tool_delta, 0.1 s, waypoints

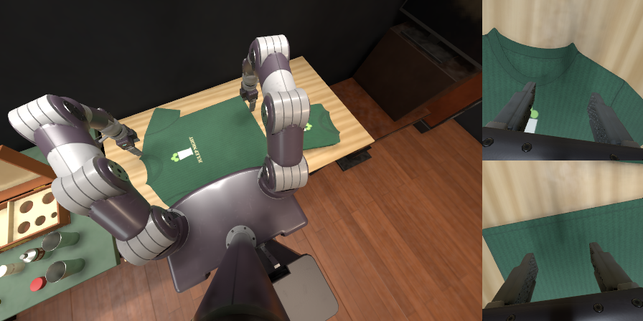R 40 708 597, 0 100 0, 42 0 -91, 71. L -505 711 342, 0 100 0, -42 0 91, 71. Base. Camera 835, 0 94 35, 100 0 0

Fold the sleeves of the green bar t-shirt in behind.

R506456555500500501497 L498543554500500500497 B500500500
